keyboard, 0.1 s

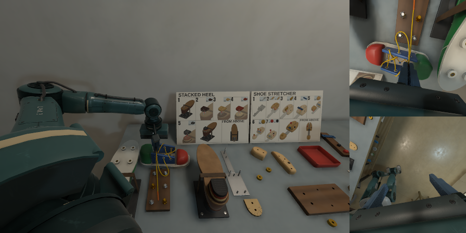R 455 187 -185, 0 100 0, 73 0 -68, 110. L -84 468 435, 0 100 -1, -100 0 1, 3. Base. Head 43 34. Camera 588, 0 56 83, 100 0 0

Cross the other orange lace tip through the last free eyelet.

L> a1 f1 w1 x3
